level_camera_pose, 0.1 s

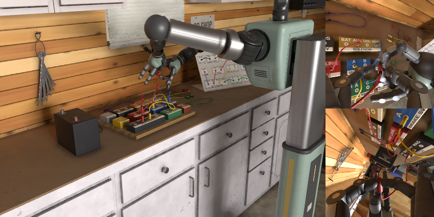R -34 424 1738, -75 42 -51, 66 52 -54, 5, tips 0 -13 129, 23 84 143, 0 9 129, -23 78 145. L -38 395 1723, -4 75 67, 74 -43 52, 24, tips 0 21 145, 23 -102 129, 0 -20 146, -23 -102 130. Base. Camera 658, -1 33 94, 100 2 0
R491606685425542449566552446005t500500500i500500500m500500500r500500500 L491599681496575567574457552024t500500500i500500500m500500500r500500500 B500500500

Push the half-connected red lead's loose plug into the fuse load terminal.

R491606685425542449566552446000t500506498i500506496m500485488 L492600680496574567574457552018t500496499i500501501m500507499
